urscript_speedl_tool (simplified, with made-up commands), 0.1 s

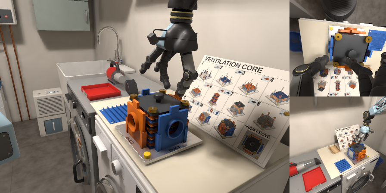R 89 171 554, -4 100 6, -53 -7 84, 38, tips 0 -39 176, 30 125 156, 0 22 178, -30 125 156. Base. Camera 402, 1 36 93, 100 -3 0

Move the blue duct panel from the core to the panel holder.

speedl(in_tool([0.013, -0.079, 0.028, 0.00, -0.01, 0.12]), a=5)
rq_move(215)
set_thumb([0.000, 0.033, 0.000])
set_index([0.000, 0.000, 0.000])
set_middle([0.000, 0.000, 0.000])
set_ring([0.000, 0.000, 0.000])
set_base([0.000, 0.000, 0.00])
